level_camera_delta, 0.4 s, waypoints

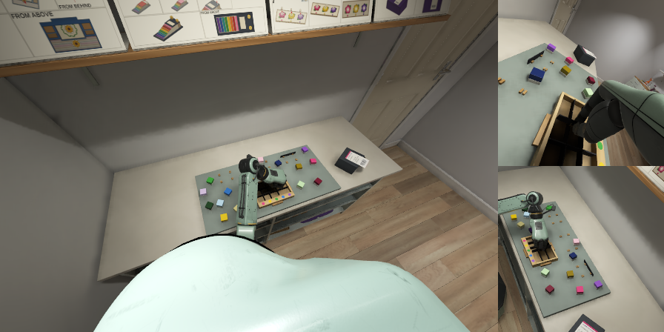R 139 767 463, 9 100 1, 98 -9 16, 0, tips 20 45 148, 23 61 150, 8 55 75, -14 52 67. Base. Camera 826, 0 79 61, 100 0 0

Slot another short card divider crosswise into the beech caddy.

R500509500t501508498i500496499m500500500r500499501 B500500500
